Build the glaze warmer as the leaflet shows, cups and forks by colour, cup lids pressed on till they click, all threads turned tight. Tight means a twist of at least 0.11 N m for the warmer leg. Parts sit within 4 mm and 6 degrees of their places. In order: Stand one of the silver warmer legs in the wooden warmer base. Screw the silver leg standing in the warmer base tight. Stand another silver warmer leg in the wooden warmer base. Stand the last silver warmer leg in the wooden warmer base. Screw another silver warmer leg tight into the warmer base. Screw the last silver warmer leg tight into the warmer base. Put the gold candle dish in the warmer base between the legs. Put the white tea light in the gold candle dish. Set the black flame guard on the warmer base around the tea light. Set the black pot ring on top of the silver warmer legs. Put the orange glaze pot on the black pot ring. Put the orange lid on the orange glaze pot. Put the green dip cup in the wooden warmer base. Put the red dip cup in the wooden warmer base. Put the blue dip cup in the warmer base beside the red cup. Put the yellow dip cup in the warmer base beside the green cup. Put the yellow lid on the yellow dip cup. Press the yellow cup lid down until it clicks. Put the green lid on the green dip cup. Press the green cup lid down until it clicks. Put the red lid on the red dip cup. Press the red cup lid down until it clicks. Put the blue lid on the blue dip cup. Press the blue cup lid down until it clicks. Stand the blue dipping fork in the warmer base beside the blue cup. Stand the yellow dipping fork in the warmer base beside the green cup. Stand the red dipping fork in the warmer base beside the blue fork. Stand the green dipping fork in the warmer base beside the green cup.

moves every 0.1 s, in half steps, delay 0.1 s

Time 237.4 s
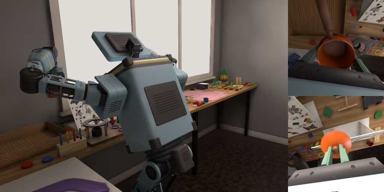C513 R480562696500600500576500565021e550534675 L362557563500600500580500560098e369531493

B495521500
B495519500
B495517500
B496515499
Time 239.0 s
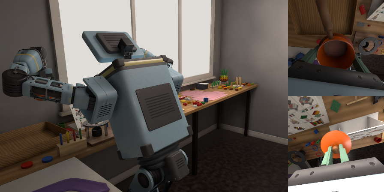C513 R471562682500600500576500565021e541534660 L354557549500600500580500560098e360531478

L516508509500502500500
L535520521500506500500
L555534535500510500500
L571544544500512500500
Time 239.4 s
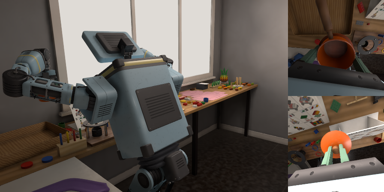C513 R471562682500600500576500565021e541534660 L359560552500600500582500557098e360532479

L580550549500514500500
L581550551500514500500e496496551
L581550551500514500500e498494555
L583552552501514499500e500498565
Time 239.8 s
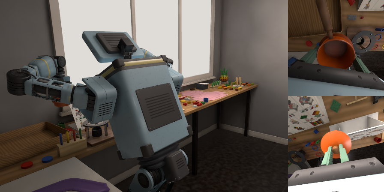C513 R471562682500600500576500565021e541535660 L376572563500600499587501549098e358532489

L583552552501514499500e503500573
L581550551500514500500
L581552551500516500500
L581552551501516499500
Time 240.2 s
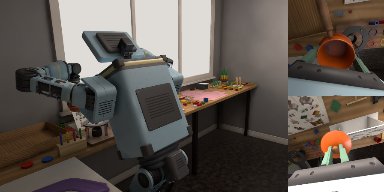C513 R471562682500600500576500565021e541534660 L394584575500600499592501539098e359532505

L578548551501514499500
L572544545500512500500e523506578
L557536536501510501500
L538522524501506501500
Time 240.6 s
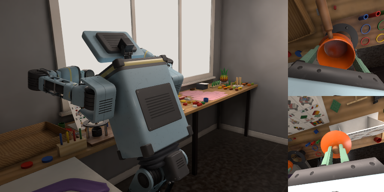C513 R471562682500600500576500565021e541534660 L410595585500600499596500529098e363535523

L519510512
hold
L500498500
hold
hold
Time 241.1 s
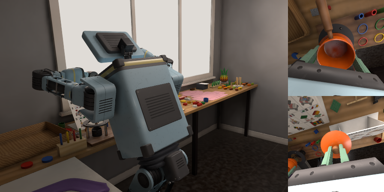C513 R471562682500600500576500565021e541534660 L414597588500600500596500527098e365536529

hold
hold
L500516500501502499500
L500534503
L500542503
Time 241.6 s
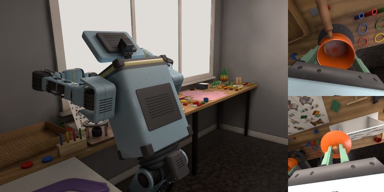C513 R471562682500600500576500565021e541534660 L414600588500600500596500526098e365537529

L501540501
L503532500
L500520500
L500520500
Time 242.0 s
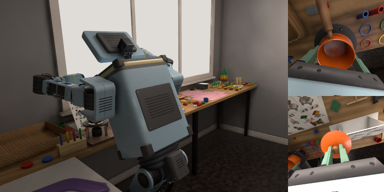C513 R471562682500600500576500565021e541534660 L414608588500600500596500526098e364542531

L500524500
L500528500e500508503
L500528500
L501518499
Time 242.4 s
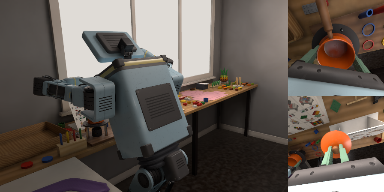C513 R471562682500600500576500565021e541534660 L414614588500600500597500526098e364545531

hold
hold
L500506500499500499511
hold
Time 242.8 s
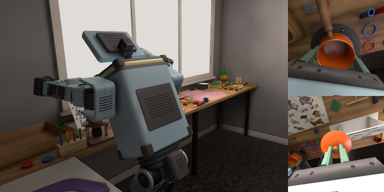C513 R471562682500600500576500565021e541534660 L414615588499600500596500526100e364546532

hold
hold
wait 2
R491504483500498500500 L500478500
R479510464500496500500 L500454500
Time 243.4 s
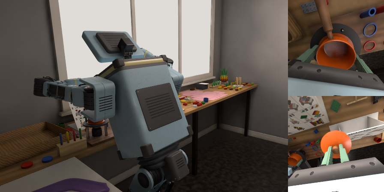C513 R471562682500600500576500565021e541534660 L414616588500600500596500526109e364546532

R464514442500494500500 L500428497500496500500
R455520425500494500500 L491416492500490500500
R450522415500492500500 L465432476500484500500e487460452
R447524413499492501500 L438460458500482500500
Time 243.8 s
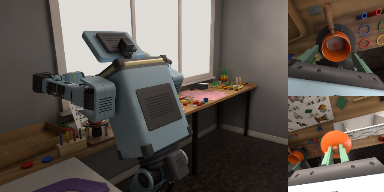C513 R464566670500600501573500568021e537535661 L414601588500600500595500530109e364539529

R447524410497492500500 L420496448500482500500
R447524410499492499500e448494498 L412524445500484500500
R447522413500492500500e445490495 L412534445500484500500
R447524413500492500500e436494492 L413536444500484500500
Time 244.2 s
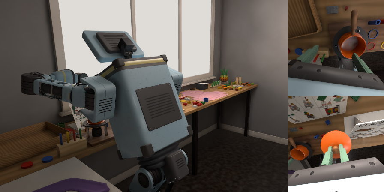C513 R453571651500600500569500572021e527535661 L398599577500600501591499542109e358539511

R447524413499492501500e433496490 L413534444500484500500
R449526411499492501500e430498487 L413536444500484500500e495524414
R447522410499492501500e426498483 L412534445500484500500e501518419
R446524411500490500500e424500476 L413536444499486501500e506520429
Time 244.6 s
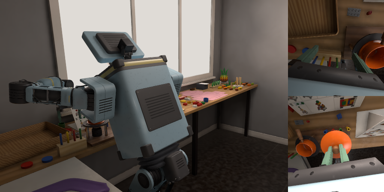C513 R441577632500600500565500576021e513533659 L378607565501600501585499553109e356545491

R447524413500490500500e420500472 L414534445499486501500e507522433
R447524413500492500500e420502469 L420530451501486501500e510518439
R449524411500492500500e421504462 L438524461501488501500
R449524411499492501500e423502456 L459518473500492500500
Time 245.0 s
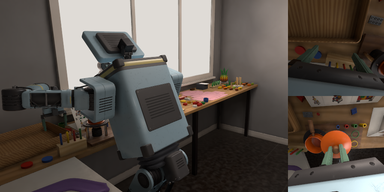C513 R430582612500600501559499580021e495534652 L360614553500600501578499562109e357550476

R452524417499492501500 L480510487
R453518424499492501500
R464516442
R477510460500498500500
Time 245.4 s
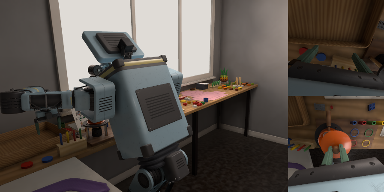C513 R419588594500600500554500584021e479535642 L354617549501600501576499565109e358551472

R489504479500498500500
hold
hold
hold
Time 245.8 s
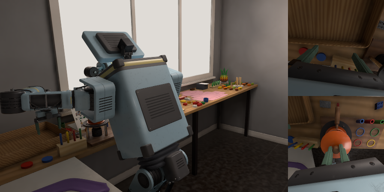C513 R415589588500600500553500585021e474536638 L354617549500600501576499565109e358551472

hold
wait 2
R500518500
R500536500
R499544499
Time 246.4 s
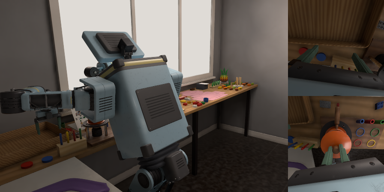C513 R415591588500600500553500585021e474536639 L354616549500600501576499565109e358551472

R500542497
R501532499
R500522500
R500518500
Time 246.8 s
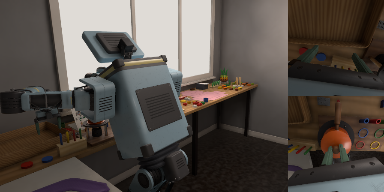C513 R415599588500600500553500585021e473541639 L354617549500600501576499565109e358551472

R500516500
R500508500
R500502500
hold
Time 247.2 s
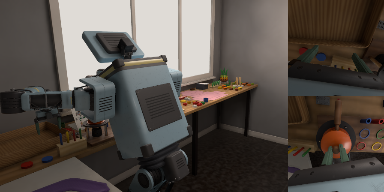C513 R415603588500600500553500585021e473543639 L354617549500600501576499565109e358551472

hold
R500500500499500499510
hold
hold
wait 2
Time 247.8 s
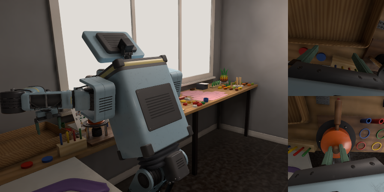C513 R415603588501600500553500585021e473543639 L354617549500600501576499565109e358551472

hold
hold
hold
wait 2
R500480500
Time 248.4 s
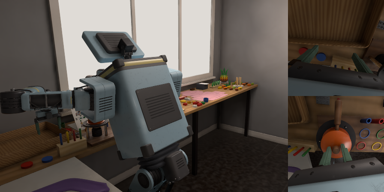C513 R415603588501600500553500585031e473543639 L354617549500600501576499565109e358551472

R504460504
R523446522501504501500e528466517
R547444541500508500500e552460535
R566452556500514500500
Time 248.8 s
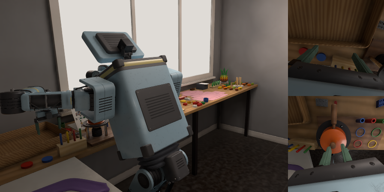C513 R419594591500600500555500584031e476539641 L354617549500600501576499565109e358551472

R574462564500518500500
R579474568500518500500
R579474568500516500500
R579474568500516497500
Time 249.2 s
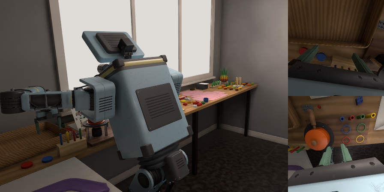C513 R435586605499600500565501576031e494534652 L354617549500600501576499565109e358551472

R580476569500516497500e603494533
R579476568501514499500e603494525
R579476568501514499500e605498519
R579476568500514500500e607504512
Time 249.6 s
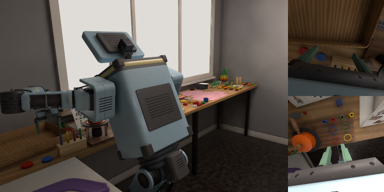C513 R453581620500600500573500568031e516533659 L354617549500600501576499565109e358551472

R580474569500514500500
R582478568500516497500
R579476568501516499500
R577476567501514499500
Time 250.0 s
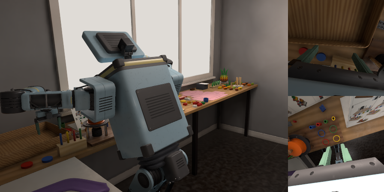C513 R471575635499600500581501559031e540535661 L354617549500600501576499565109e358551472

R579476568501514499500e586512481
R576476565501514499500e577512479
R570478560500514500500e567514478
R554486548499510499500
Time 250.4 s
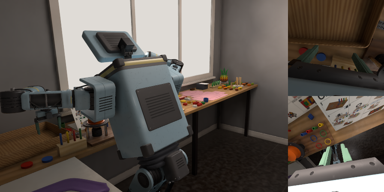C513 R488570649500600500586500550031e559539657 L354617549500600501576499565109e358551472

R535488533501506499500
R518494516
hold
hold
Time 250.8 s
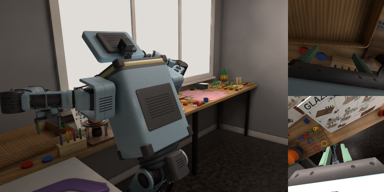C513 R494568655500600500588500547031e567541654 L354616549500600501576499565109e358551472

hold
hold
B501500500
B507501500
B519504500
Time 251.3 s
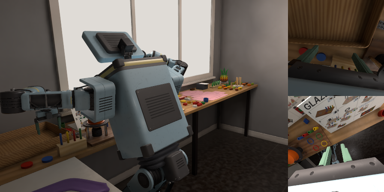C513 R494568655500600500588500547031e566541654 L354616549500600501576499565109e358551473

B533507501
B545510501
B553512501
B558512501
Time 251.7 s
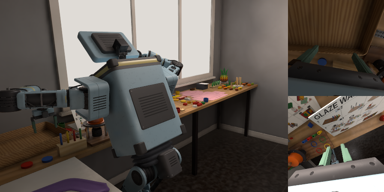C513 R484568663500600500588500547031e555541662 L344616556500600501576499565109e347551480

B559512502
B555512502
B549511501
B540509501
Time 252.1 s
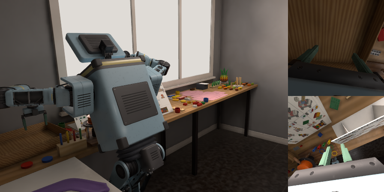C513 R461568678500600500588500547031e534541677 L322617571500600501576499565109e326551494

B528506501
B515503500
hold
hold
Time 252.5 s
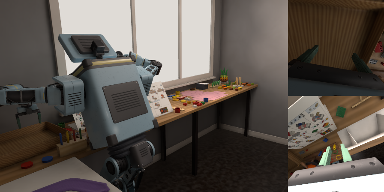C513 R449568686500600500588500548031e522541685 L310617578501600501576499565109e315551502

hold
hold
hold
hold
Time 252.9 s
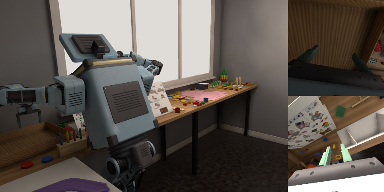C513 R450568685500600500588500547031e522541685 L311616578500600501576499565109e315551501

hold
hold
hold
hold
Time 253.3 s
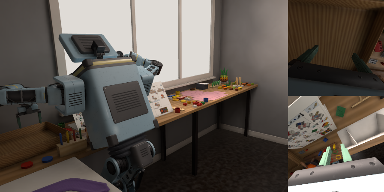C513 R450568685500600500588500547031e522541685 L311616578500600501576499565109e315551501

L508502518501506501497
L515506539503512503491
L526512563503520503500
L533514581506528503493
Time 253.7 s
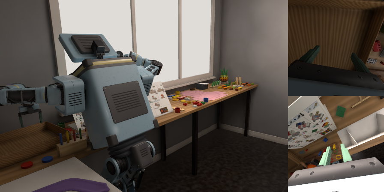C513 R450568685500600500588500547031e522541685 L312617582499600502579499562100e314551505

L537514592507530504500e490498584
L540516598507532504493e494498591
L541516596507532504500e500504591
L541516596509532503493e504508583
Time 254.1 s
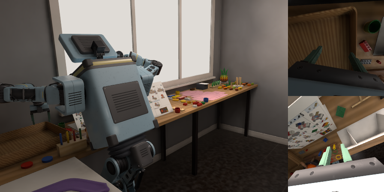C513 R450568685500600500588500547031e522541685 L320620602497600506590500543086e312551523

L541516596509532503500e510512586
L541516596509532503494e514514584
L538512594510530501500e518512577
L536514584508528500497e520514572
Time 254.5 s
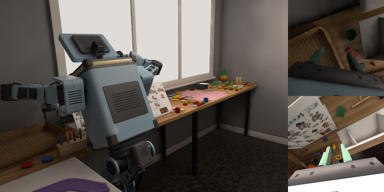C513 R450568685500600500588500547031e522541685 L329624623498599513598500519073e314553543

L527508567507522501500
L520508543504514501500
L508502521503506500500
hold
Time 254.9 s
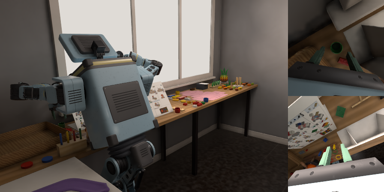C513 R450568685500600500588500547031e522541685 L335626638500599517600500502070e318556555

L500500500
hold
hold
hold
hold
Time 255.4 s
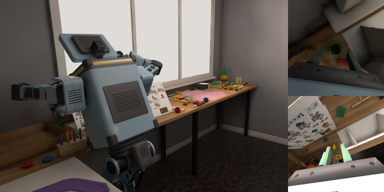C513 R450568685500600500588500547031e522541685 L335626639500598518600500502070e318556556

L500518500501500501500
L500540500
L501554499
L500556500
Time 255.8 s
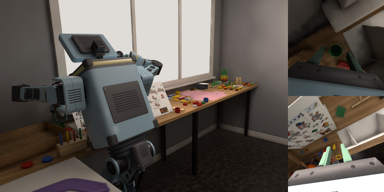C513 R450568685500600500588500547031e522541685 L335632639500598518600500502070e318559556

L500548500
L500534500e503512506
L500516500
hold
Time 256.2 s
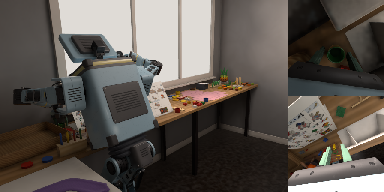C513 R450568685500600500588500547031e522541685 L336641639500598518600500501070e319564557

hold
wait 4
L500500500500500500477
hold
hold
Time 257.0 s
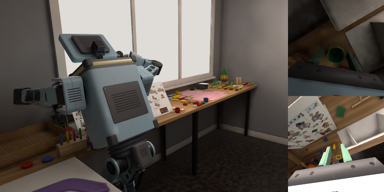C513 R450568685500600500588500547031e522541685 L336641639499598518600500501064e319564557

hold
hold
hold
L499484499500496500500
L496462496500490500500
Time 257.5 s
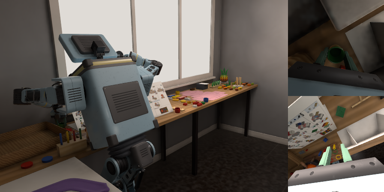C513 R450568685500600500588500547031e522541685 L336641639499598518600500502049e319564557

L488442486500480500500
L478432474500472500500
L465432459500468500500e483458454
L456436445499466499500
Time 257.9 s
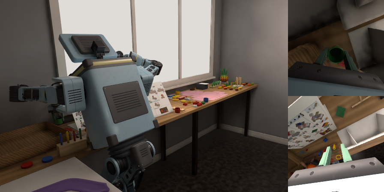C513 R450568685500600500588500547031e522541685 L332628635496598518598500519049e317558553

L452440441499466499500
L449442438497466500500
L447440436499468501500
L447442436500468500500e494468434
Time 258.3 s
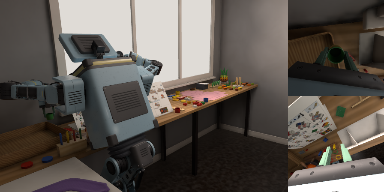C513 R450568685500600500588500547031e522541685 L321614621492598516590500544049e313551539

L449442438500466500500
L450442436500466500500
L449442435499468499500
L449442438499468499500
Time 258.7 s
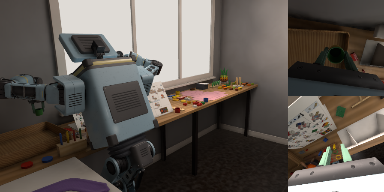C513 R450568685500600500588500547031e522541685 L310602607488598514576500565049e313545524

L450444442499468501500
L455450446499470501500
L465462459500478500500
L477474472500486500500
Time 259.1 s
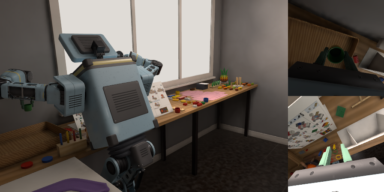C513 R450568685500600500588500547031e522541685 L300590594485598511559500581049e314543513

L488488486e501492493
Le501492499
L500500500500498500500
hold
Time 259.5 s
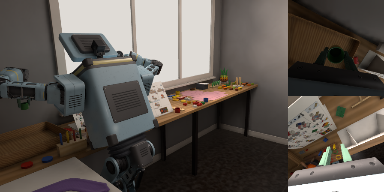C513 R450568685500600500588500547031e522541685 L297587592485598510556500583049e314541510

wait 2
B499499500
B499497500
B498495500
B497494500
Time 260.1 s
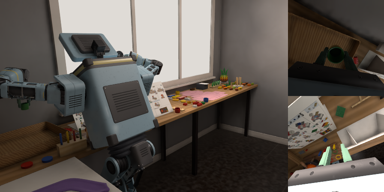C513 R450568685500600500588500547031e523541685 L298588592485598510555500583049e315541510

B496492500
B496489500
B495487500
B494486501
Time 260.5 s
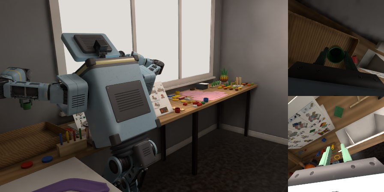C513 R454568687500600500588500547031e527541686 L301588593485598510555500583049e319541512

B493485501
B492483500
B492481500
B491479500
